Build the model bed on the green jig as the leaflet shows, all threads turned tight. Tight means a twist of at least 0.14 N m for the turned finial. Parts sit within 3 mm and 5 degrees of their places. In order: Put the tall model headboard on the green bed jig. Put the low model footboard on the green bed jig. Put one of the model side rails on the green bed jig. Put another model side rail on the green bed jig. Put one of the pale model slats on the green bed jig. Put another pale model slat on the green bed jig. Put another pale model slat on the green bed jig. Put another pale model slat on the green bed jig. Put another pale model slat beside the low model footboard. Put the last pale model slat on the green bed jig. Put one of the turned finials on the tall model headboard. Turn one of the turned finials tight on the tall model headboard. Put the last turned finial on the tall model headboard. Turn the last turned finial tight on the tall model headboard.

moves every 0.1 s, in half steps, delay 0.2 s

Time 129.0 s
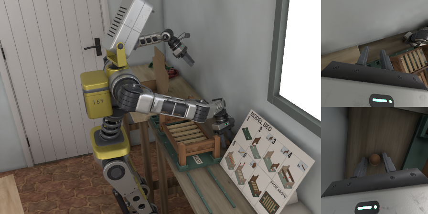C526 R570737609518596479424500435044e528661561 L534657699563576485477500403033e432632725

R497502503527500524500
R498500501517502515500
hold
hold
R500502500500500500500
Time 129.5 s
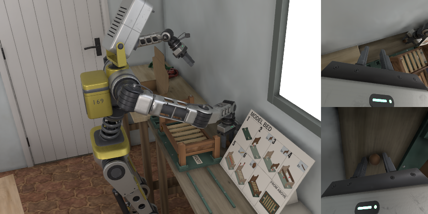C526 R570737609500600500424500435044e529663553 L534657699563576485477500403033e432632725

R499502498500500500460
R499502498500500500460
R500500500500500500471
hold
R500498500
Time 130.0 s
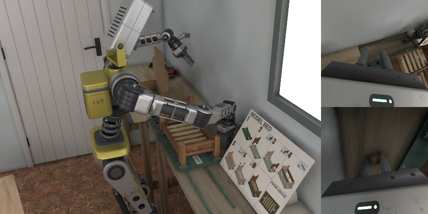C526 R570738609500600500424500435028e529663553 L534657699563576485477500403033e432632725

R500484500
R500468500
R500464500
R500470500
R502482499
hold
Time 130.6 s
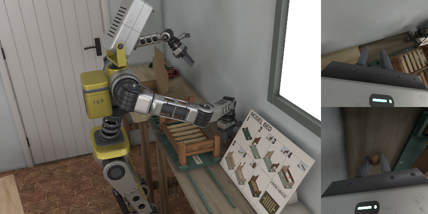C526 R570732609500600500424500435028e530661551 L534657699563576485477500403033e432632725

R500500500
hold
R496498501500496500500
R481486506500480500500
R463470510500460500500
R451454518500438500500
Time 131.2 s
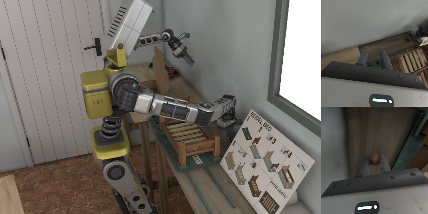C526 R569730610500600500426500433028e531660550 L534657699563576485477500403033e432632725

R446444522500420500500
R448442525500412500500
R455444527498410501500
R461444526498410501500
R464444528501410502500
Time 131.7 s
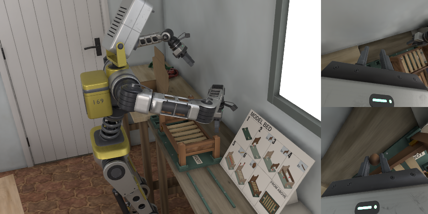C526 R556716615501600500484500401028e533654547 L534657699563576485477500403033e432632725

R466444529501410502500
R469444530500410500500
R471444531500410500500
R472446533500410500500
R473446535500410500500
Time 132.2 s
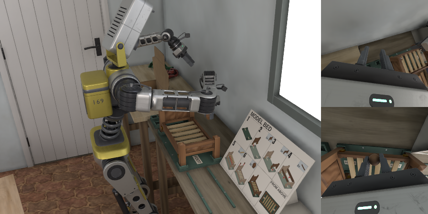C526 R547701623500600500563500422028e534646551 L534657699563576485477500403033e432632725

R474444536500410500500
R476444538500410500500
R478446541500410500500
R479450543500410500500
R478452548500410500500
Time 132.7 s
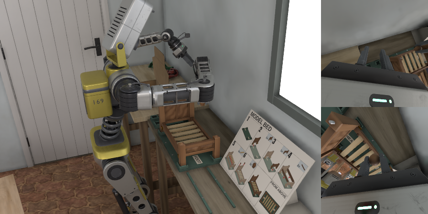C526 R540686633500600500600500495028e534637560 L534657699563576485477500403033e432632725

R475456551500410500500
R474460554500410500500
R473468556500410500500
R473478556500410500500
R478492548500420500500
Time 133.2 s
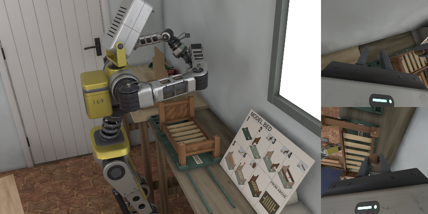C526 R534674646500600500570500571028e529630573 L534657699563576485477500403033e432632725

R483502537502430499500
R487514527502436499500
R489524522500442500500
R493530514500450500500
R496530506500460500500
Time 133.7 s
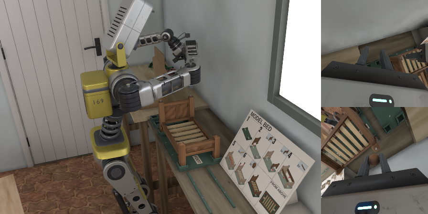C526 R528674657500600500509500600028e523628585 L534657699563576485477500403033e432632725

R499520503500478500500
R501506502500492500500
R500500500
hold
hold
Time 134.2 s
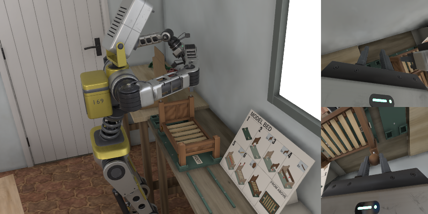C526 R528679659500600500485500599028e522631587 L534657699563576485477500403033e432632725

R499510498
R499518498
R499522498501500502500
R500518500
R500516500
R500514500
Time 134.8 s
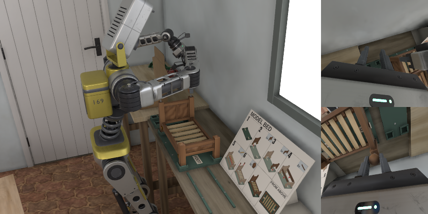C526 R527682658500600500485500599028e522632586 L534657699563576485477500403033e432632725

R500510500
hold
hold
hold
R500504500
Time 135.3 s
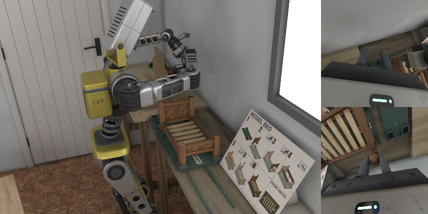C526 R528685658499600500485500599028e522634586 L534657699563576485477500403033e432632725

R500506500500508500500
R500506500500546500500
R500502500500588500500
R500502500499610498500
R500502500500612500500
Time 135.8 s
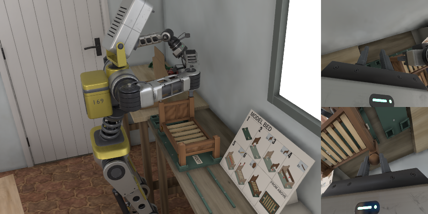C526 R528686658499600500508500600028e522635586 L534657699563576485477500403033e432632725

R500502500500612500500
R500502500498614501500
R500502500498614501500
R500502500498612501500
R499502498498612501500
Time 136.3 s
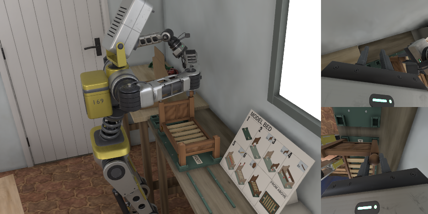C526 R528686658499600500590500543028e522635586 L534657699563576485477500403033e432632725

R499500498498614501500e499506503
R499502498498614501500
R500502500498612501500
R500502500498612501500
R499502498500614500500
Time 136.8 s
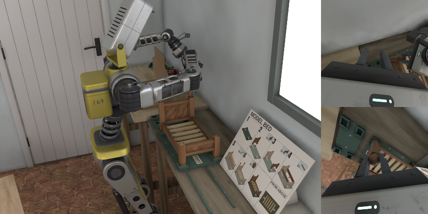C526 R528686658500600500582500443028e522635586 L534658699563576485477500403033e432633725

R499500498500614500500
R499500498498612501500
R498502501498612501500
R500502500498612501500e497510499
R499502498498614501500
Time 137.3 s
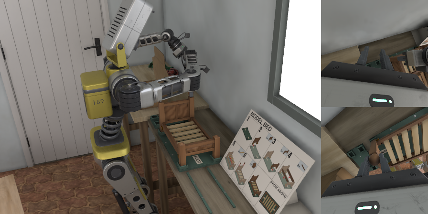C526 R528686658500600500492500400028e523636586 L534657699563576485477500403033e432632725

R499502498500614500500
R499502498501612502500
R500500500499604503500
R498500501498566501500
R498500501498526501500
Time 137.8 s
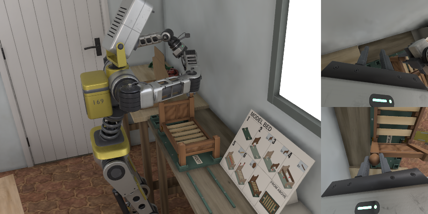C526 R528686658500600501410500456028e523637586 L534657699563576485477500403033e432632725

hold
hold
R499500498501500502510
R499500498501500502509
hold
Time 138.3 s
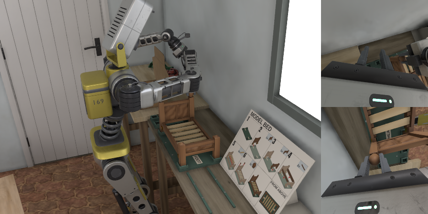C526 R528686658500600500403500475028e522637586 L534657699563576485477500403033e432632725

hold
R500500500500492500500
R500500500500452500500
R501500502500410500500
R501500502500392500500
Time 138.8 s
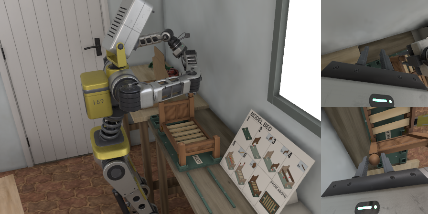C526 R528686658499600500405500469037e522637586 L534657699563576485477500403033e432632725

R500500500500388500500
R500500500502388499500
R500500500502388499500
R500500500502388499500
R500500500500386500500
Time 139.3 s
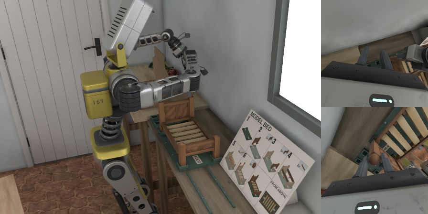C526 R528686658499600500475500403037e522636586 L534657699563576485477500403033e432632725

R500500500500386500500
R500500500500388500500
R500500500502388499500
R500500500502388499500
R500500500500388500500
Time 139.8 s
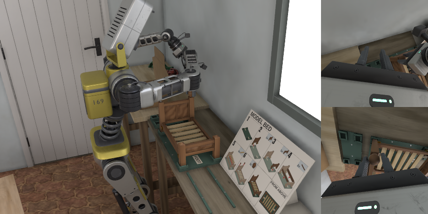C526 R528686658499600500564500423037e522635586 L534657699563576485477500403033e432632725

R500500500500386500500
R500500500500386500500
R500500500502388499500
R500500500502388499500
R500500500500388500500
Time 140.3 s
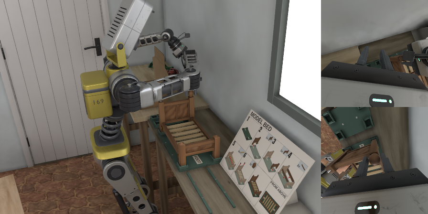C526 R528686658500600500596500527037e522635586 L534657699563576485477500403033e432632725

R500500500500386500500
R500500500500386500500
R500500500500388500500
R500500500500388500500
R500500500500388500500
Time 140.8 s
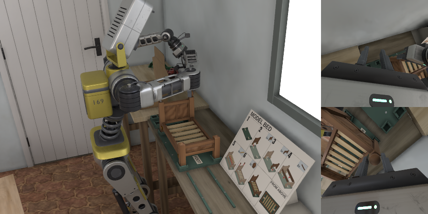C526 R528686658500600500525500597037e523634586 L534657699563576485477500403033e432632725

R500500500500388500497
R500500500500386500500
R500500500500394500500
R500500500500434500500
R500500500500476500500
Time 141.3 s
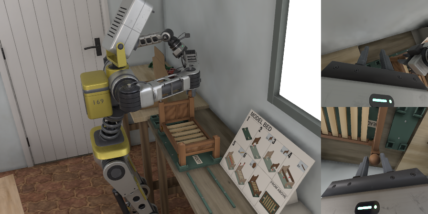C526 R528686658500600500429500570034e522634586 L534657699563576485477500403033e432632725

hold
R500500500500500500491
hold
hold
hold
